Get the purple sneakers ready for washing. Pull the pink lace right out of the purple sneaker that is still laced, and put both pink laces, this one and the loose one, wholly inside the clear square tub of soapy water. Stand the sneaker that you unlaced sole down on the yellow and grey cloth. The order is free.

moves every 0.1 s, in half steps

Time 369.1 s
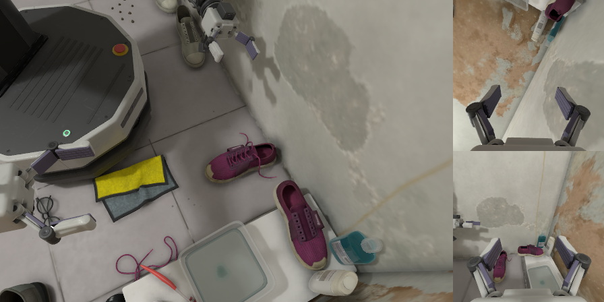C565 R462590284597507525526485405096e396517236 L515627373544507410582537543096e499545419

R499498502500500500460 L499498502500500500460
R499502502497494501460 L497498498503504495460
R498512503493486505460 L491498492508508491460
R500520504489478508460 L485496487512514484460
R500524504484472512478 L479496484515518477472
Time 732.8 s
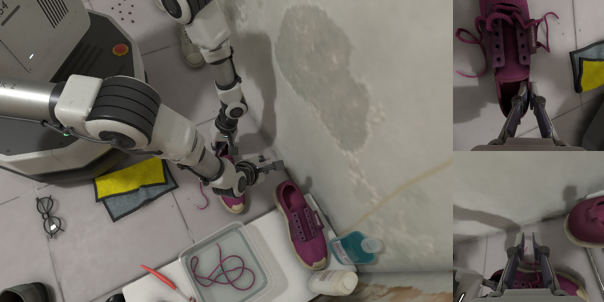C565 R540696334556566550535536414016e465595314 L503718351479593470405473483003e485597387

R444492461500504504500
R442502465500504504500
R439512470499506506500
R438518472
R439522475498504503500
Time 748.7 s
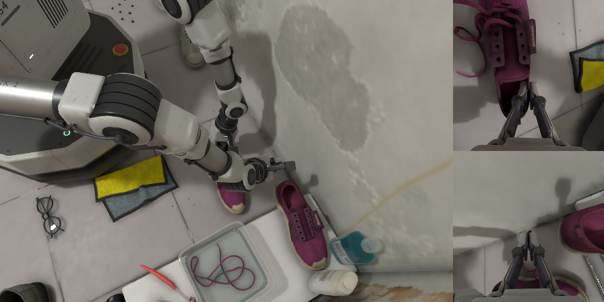C565 R548695334558569544525536410002e466597317 L503718351479593470405473483003e485597387

hold
hold
hold
hold
hold
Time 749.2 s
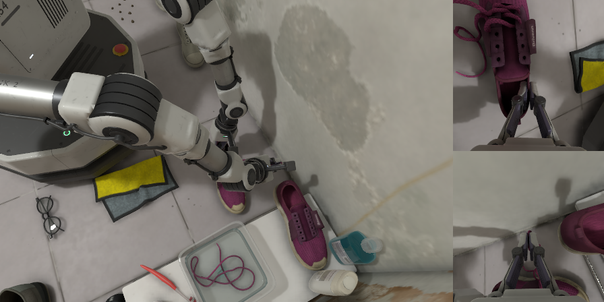C565 R548695334558569544525536410002e466597317 L503718351479593470405473483003e485597387

hold
hold
hold
hold
hold
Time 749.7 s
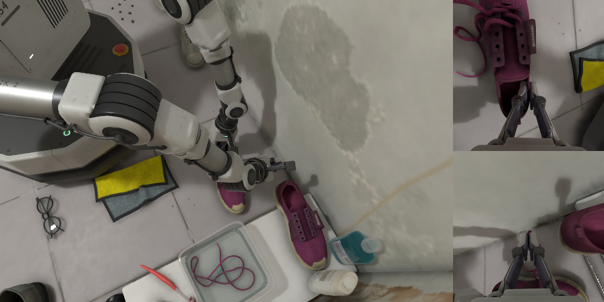C565 R548695334558569544525536410002e466597317 L503718351479593470405473483003e485597387

hold
hold
hold
hold
hold
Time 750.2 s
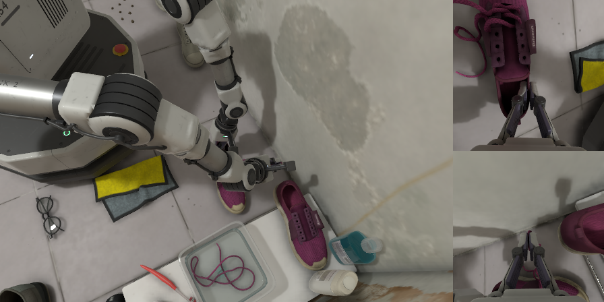C565 R548695334558569544525536410002e466597317 L503718351479593470405473483003e485597387

hold
hold
R500498500500500500513
hold
hold
hold
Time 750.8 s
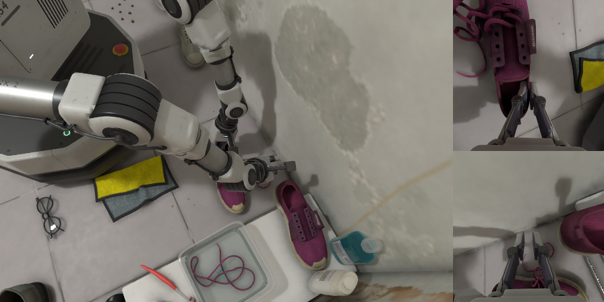C565 R548695334558569544525537410016e466598316 L503718351479593470405473483003e485597387

hold
hold
hold
hold
R499496502
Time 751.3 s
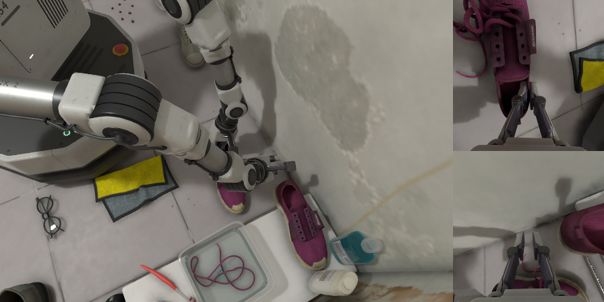C565 R548695334558569544525537410016e466598316 L503718351479593470405473483003e485597387

hold
hold
hold
R479496488502502497500
R458492476503502495500
R448492471503504495500
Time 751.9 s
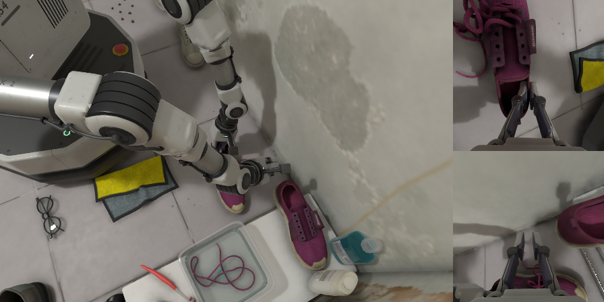C565 R544695332560567544524537410016e466594315 L503718351479593470405473483003e485597387

R447494472503504495500
R446496474504504493500
R445502476504504493500
R445512483504504493500
R445520487505504496500
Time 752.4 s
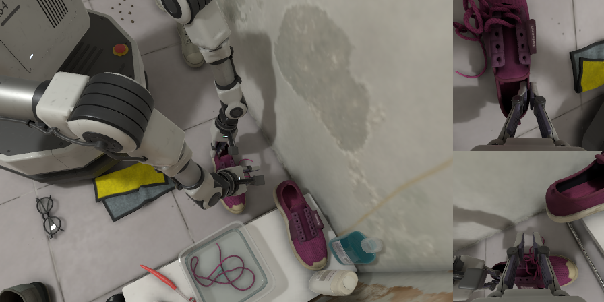C565 R532695325565563543523538410016e464589309 L503718351479593470405473483003e485597387

R446526490505504496500
R445528492503504495500
R447528493504504493500
R447526493504504493500
R454524492505504496500
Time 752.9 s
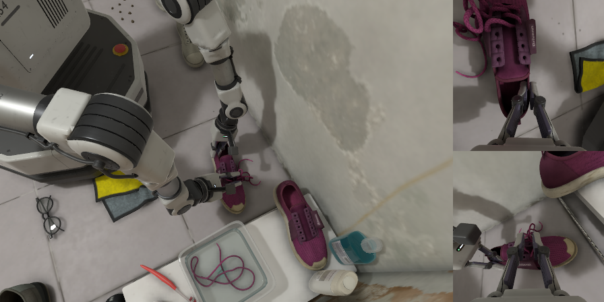C565 R516702323570557543521540411016e463594304 L503718351479593470405473483003e485597387

R462520495502502497500
R476512498
R491502500501500498500
R500498500
hold
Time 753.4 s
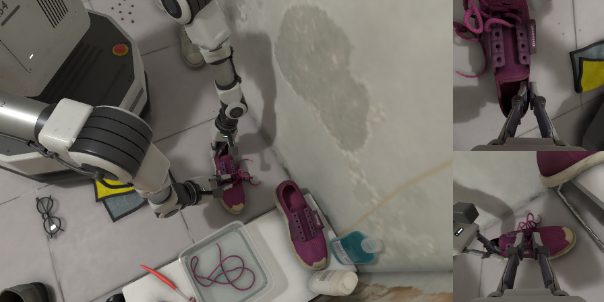C565 R511705322572555543521541411016e463597301 L503718351479593470405473483003e485597387

hold
hold
R504514509500500500497
R508528518
R505534519
R501526514
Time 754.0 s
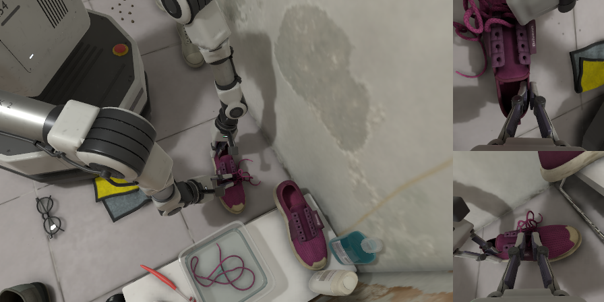C565 R512710324572555543521541412013e464602304 L503718351479593470405473483003e485597387

R500516509
hold
hold
hold
R498500503499500502487
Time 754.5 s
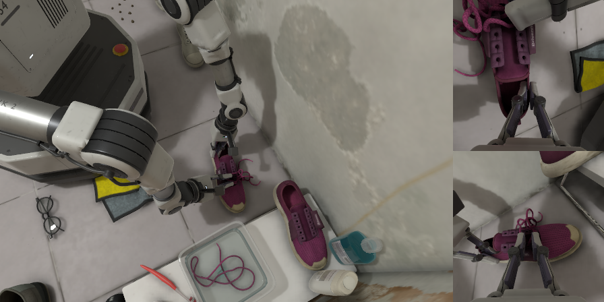C565 R512712325572555542521541411012e464604304 L503718351479594472405473482004e484597387

hold
R499500502
hold
hold
hold
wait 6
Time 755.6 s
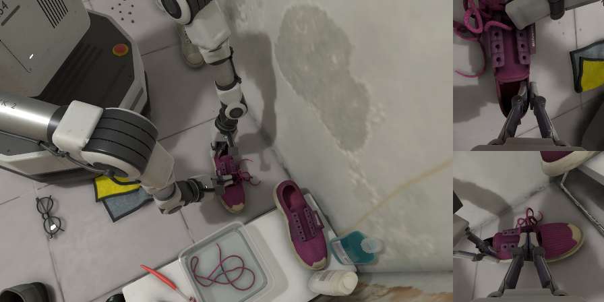C565 R512712325572555542521541411002e464604305 L503718351479593471405473483004e484597387

R515490497
R527484492
R525486493
R511492497
hold
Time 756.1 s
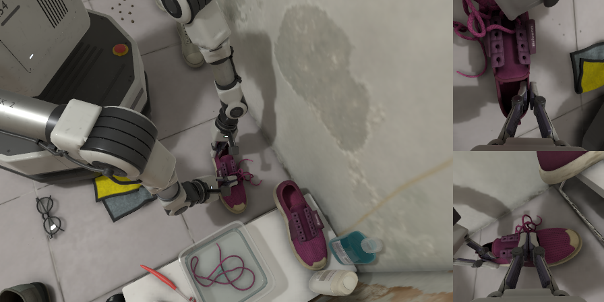C565 R516710324571556543521541411002e464602304 L503718351479593470405473482004e485597387

R502496501501500498500
hold
hold
hold
R513498498
R523498497
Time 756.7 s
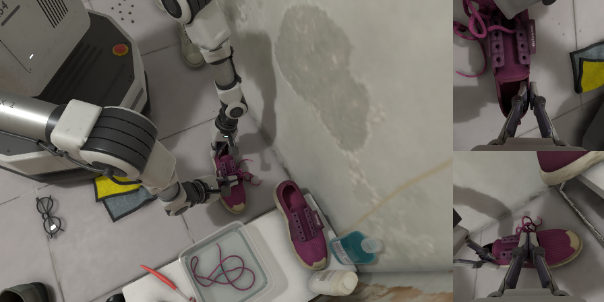C565 R517710324572555543521541411002e464602304 L503718351479593470405473482004e485597387

R520496497
hold
hold
hold
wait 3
R502498501498500499513
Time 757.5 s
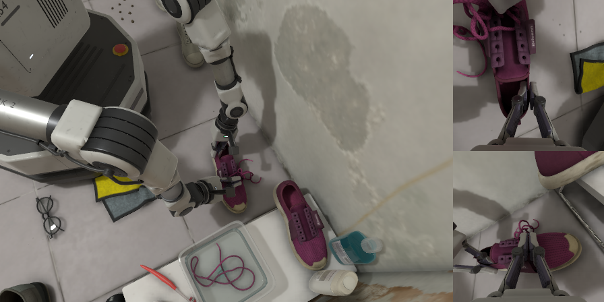C565 R519710324571555543521541412002e464603305 L503718351480593470405473482004e485597387

hold
R502498501
hold
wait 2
R484486496
R471474490
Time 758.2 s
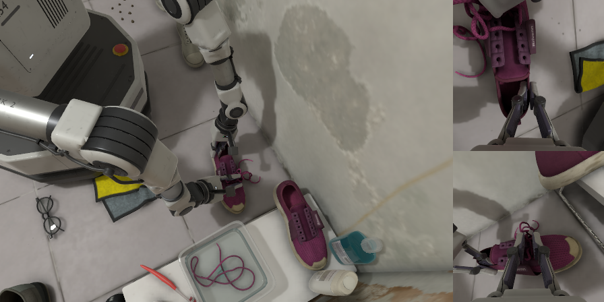C565 R518709324572555543521541411015e464602304 L503718351479593470405473483004e485597387

R464476491
R463488497
R477494501
R491496500
hold
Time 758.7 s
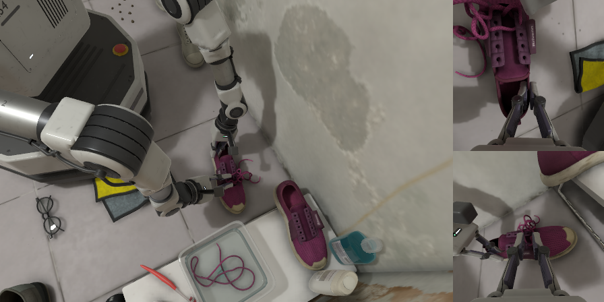C565 R511706323572555542521541411015e463597302 L503718351479593470405473483004e485597387

R500500500
hold
R500504500
R500516500
R500524500
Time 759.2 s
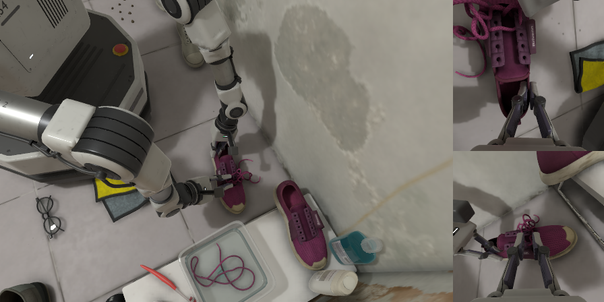C565 R511708322572555543521541411015e463599302 L503718351479593470405473483004e485597387

R500524504
R499518506
hold
hold
hold
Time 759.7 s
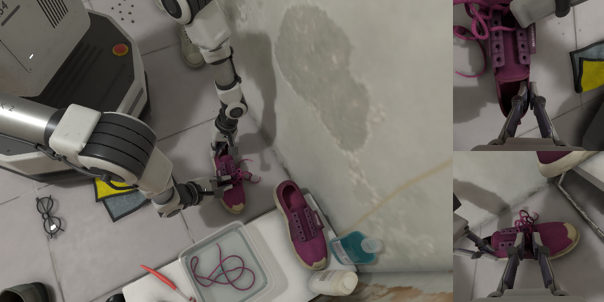C565 R511712323572555543521541411015e463603302 L503718351479593470405473483004e485597387

R499498502500500500485
hold
hold
hold
hold
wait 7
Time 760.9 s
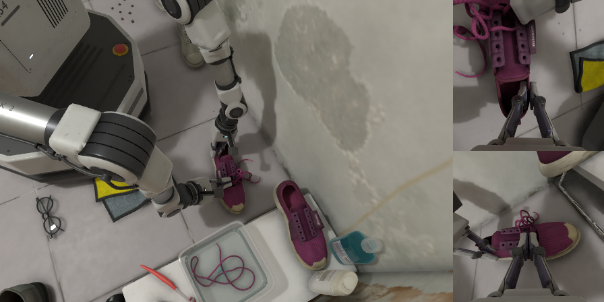C565 R511712323572555543521541411003e463603303 L503718351479593471405473483004e485597387

R512492500
R522484498
R529480498
R527482497501502498500
R520486497
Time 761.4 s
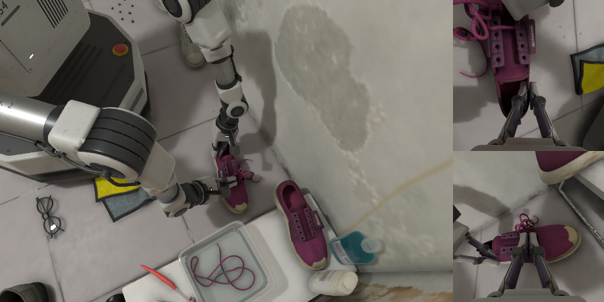C565 R516710323571556543521542412003e463601303 L504718350481593468405474481004e485597387

R513488498
hold
hold
hold
hold
hold
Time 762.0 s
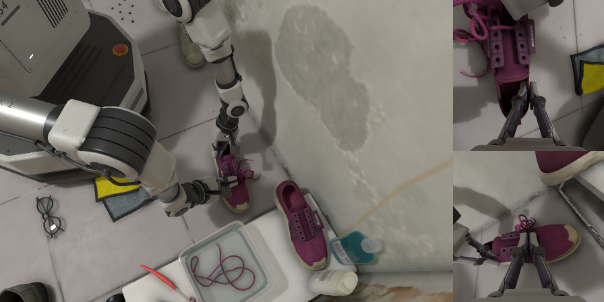C565 R516709324571556543521542412003e464601304 L504718350481593468405474481004e485597387

R499494497
R489496499
R483500502
R485502503
R489500503
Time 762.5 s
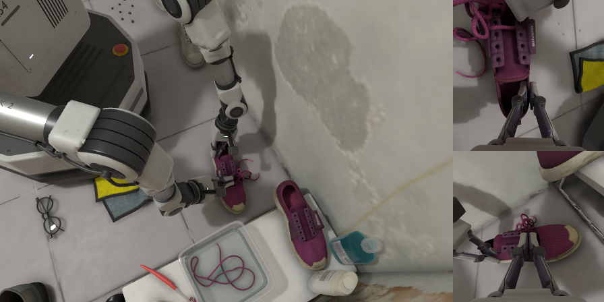C565 R513710324572555543521541411003e463602303 L503718351479593470405473483004e485597387

hold
hold
hold
R500498491
R500500484
hold
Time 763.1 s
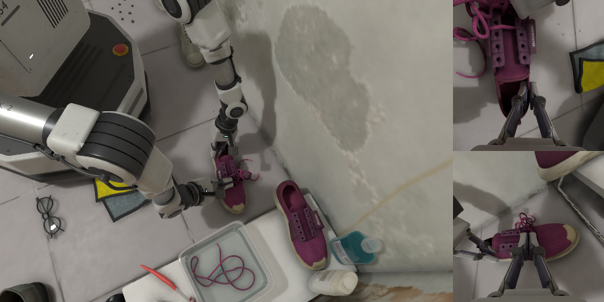C565 R512710323572555543521542412003e463602302 L503718351479593470405473483004e485597387

hold
hold
R505498491
R508500486
hold
hold
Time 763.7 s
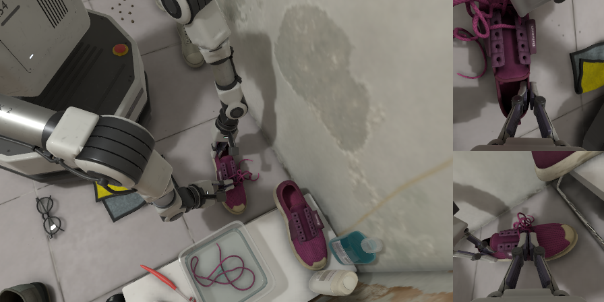C565 R513711321571555544521542412003e463603301 L503718350479593470405474483004e485597387

hold
hold
R499494506
R494492515496500503500
R493494517494496510500
R496496511492492518500
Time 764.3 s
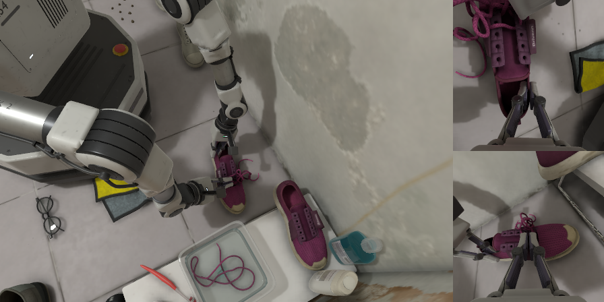C565 R512710323569558543521541411003e463601303 L503718351479593470405473483004e485597387

R500496509491488525500
R502494505488486530500
R500496504488486530500
R501494503489488528500
R501496503492490523500
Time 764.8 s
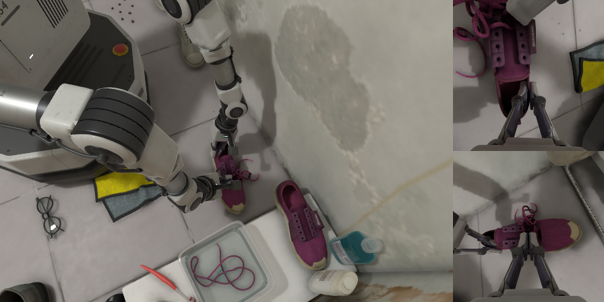C565 R512710325548576543521538410003e464593307 L503718351479593470405473483004e485597387

R502496501493494517500
R499498502496496507500
hold
hold
R499492497
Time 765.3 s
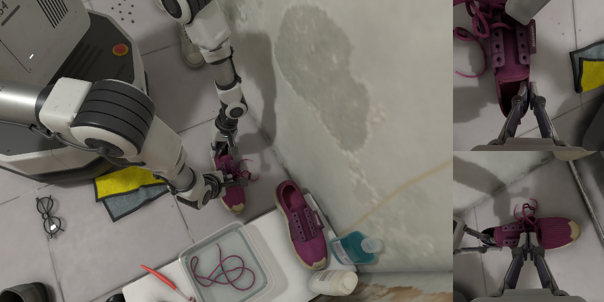C565 R513710325541581542522536409003e464591308 L503718351479593470405473483004e485597387

R499486497
hold
hold
R498496499500500500500
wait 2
R501492498
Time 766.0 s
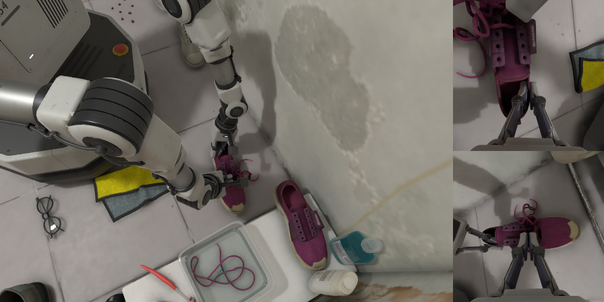C565 R512708325541581542522536409003e464590308 L503718351479593469405474484004e485597387

R502488497
hold
R498492499
hold
hold
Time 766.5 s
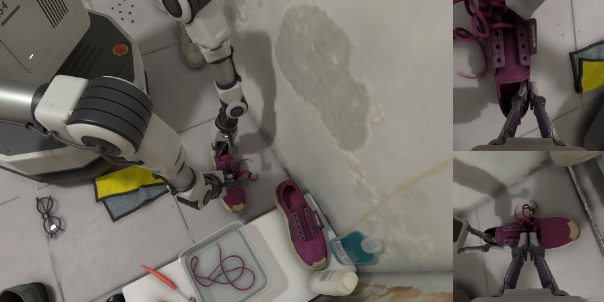C565 R513707324541581542522536409003e464589308 L503718351480593469405474484004e485597387

hold
R508496498
R515494497
R513494498
hold
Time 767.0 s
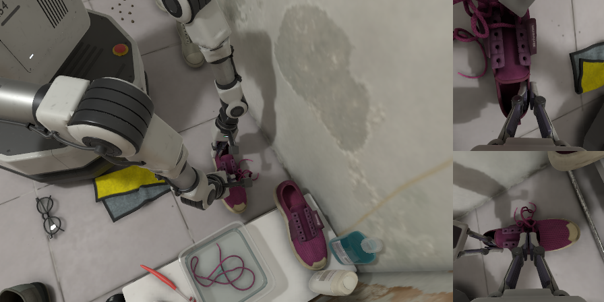C565 R515707324541581542522536409003e464590308 L503718351480593469405474483003e485597387

hold
hold
R507494495
R514494492
R513494493
hold
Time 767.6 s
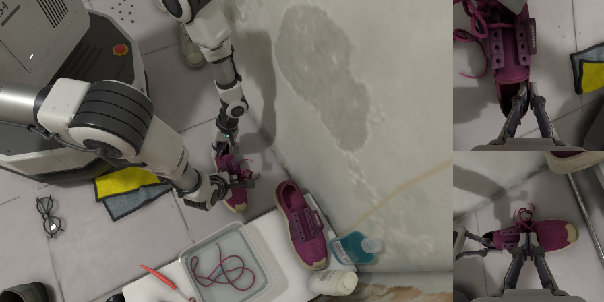C565 R516707324540581543522537410003e464590308 L504718350480593468405474483003e485597387

R505492496
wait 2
R496498500
R488502505
R484506507
R484508507
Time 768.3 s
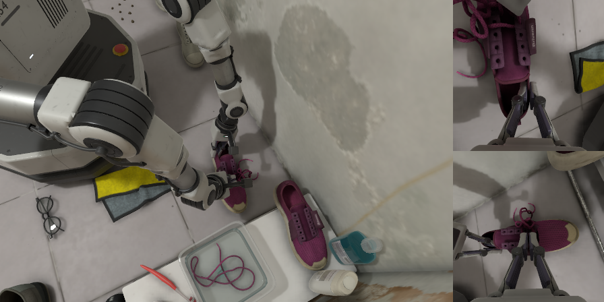C565 R515708324541581542522536409003e464590308 L503718351479593470405473483003e485597387

R489506508
R494502503
hold
hold
hold
R499498502500500500513
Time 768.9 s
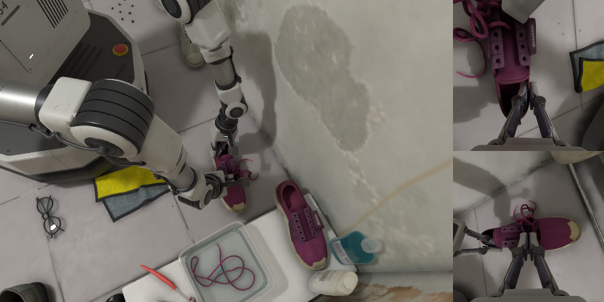C565 R513709325541581542522536409003e464591308 L503718351479593470405473483003e485597387

hold
hold
R500498500
hold
hold
R489494496
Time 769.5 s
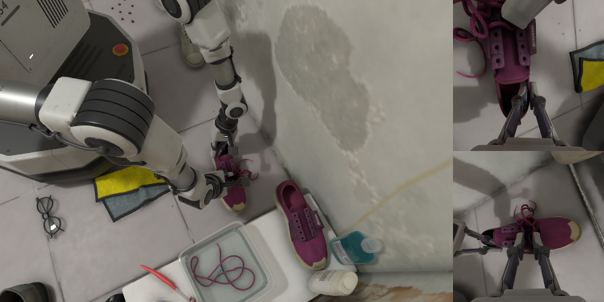C565 R513709325541581542522536409016e464591309 L503718351479593470405473483003e485597387

R477490492
R473488491
R476490493
R486494497
hold
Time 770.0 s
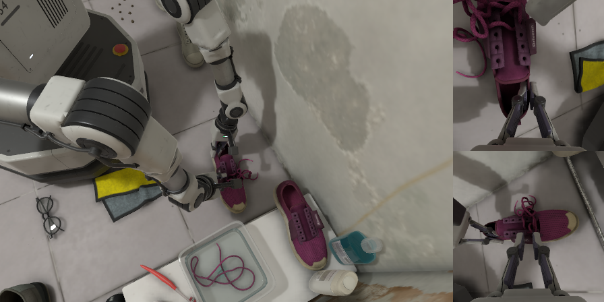C565 R508707323541581542522536409016e464587306 L503718351479593470405473483003e485597387

hold
hold
R500500500502498492503
R502502501504496484500
R502504501508494477500
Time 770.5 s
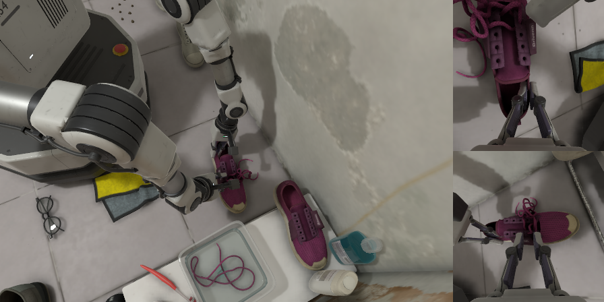C565 R509708323546577545526537411019e463589305 L503718351479593470405473483003e485597387

R503506502511492472500
R503506502510492469500
R503504504510492469500
R503502502509494473500
R505504503507496479500
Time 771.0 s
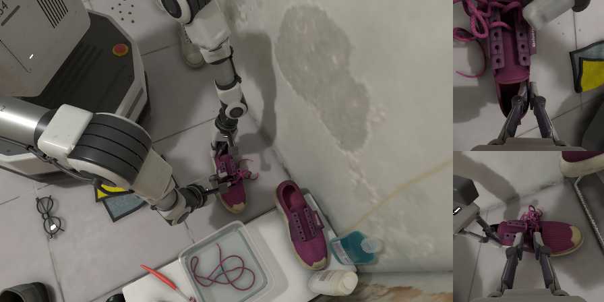C565 R510709324560559554541536416019e462599299 L503718351479593470405473483003e485597387

R508510507504498489500
R510514510
R509510508
hold
hold
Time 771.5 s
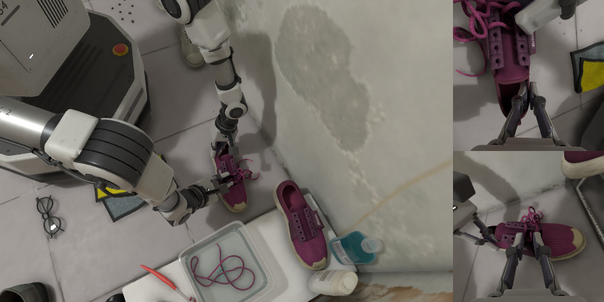C565 R511711325561556555543535417019e462603299 L503718351479593471405473482004e484597387

hold
R503500504500500500481
R505502503
hold
hold
hold
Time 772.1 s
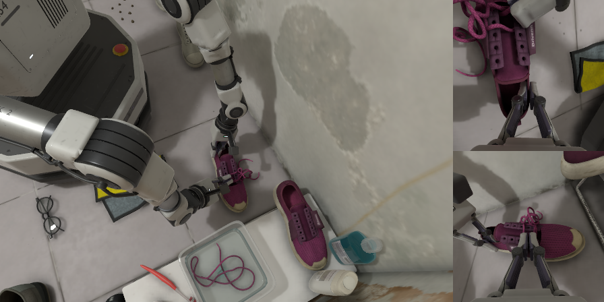C565 R512712325562556555543535417003e462604300 L503718351479593471405473482004e485597387

hold
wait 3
R497496498
R492494493
R492496493
hold
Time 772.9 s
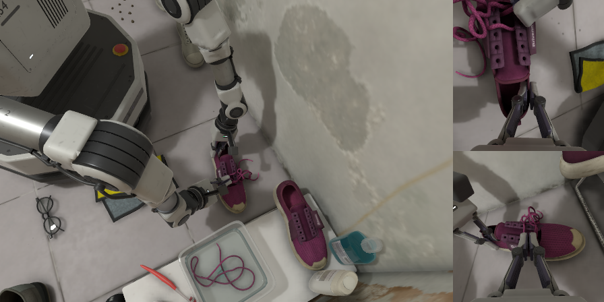C565 R511711324561556556543535417003e462603299 L503718351479593470405473483004e485597387

hold
hold
R496496495
R491494492
R492496493
hold
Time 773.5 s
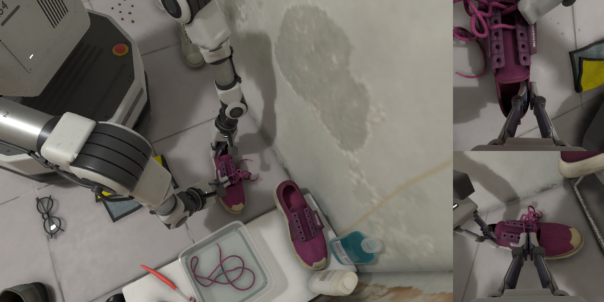C565 R510711323561556555543535417003e462603297 L503718351479593470405473484003e485597387

hold
hold
R493496496
R489496491
hold
hold
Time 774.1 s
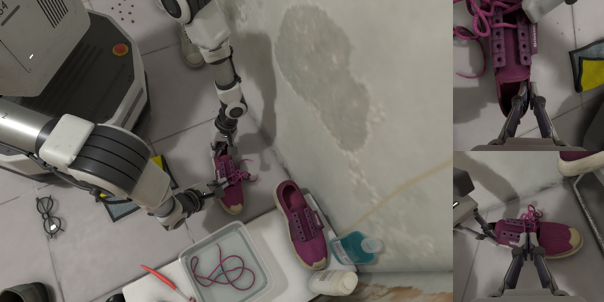C565 R509711322561556555543535417003e461603296 L503718351479593470405474485004e484597387

hold
R504498505
R508498509
R507498508
hold
R502500501
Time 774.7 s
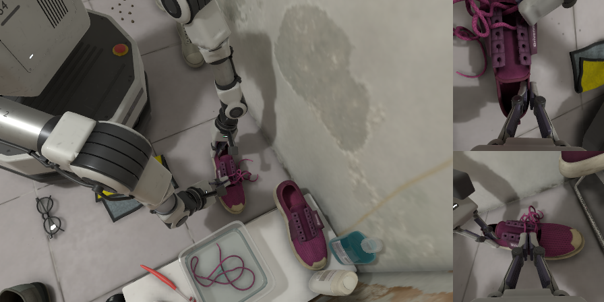C565 R510711324561556555543535417003e462603298 L503718351479593470405474483003e485597387

hold
hold
hold
R499498502500500500516
hold
hold
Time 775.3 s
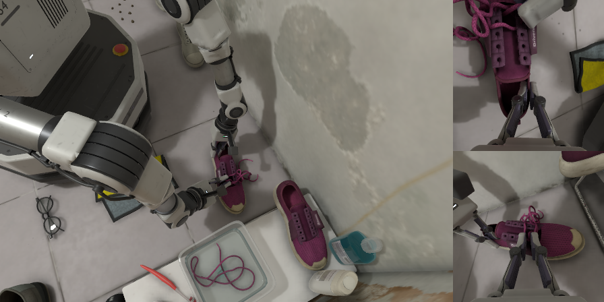C565 R510711324561556556543536417017e462603298 L503718351479593470405474483003e484597387

hold
hold
hold
R506500506
R513502514
hold
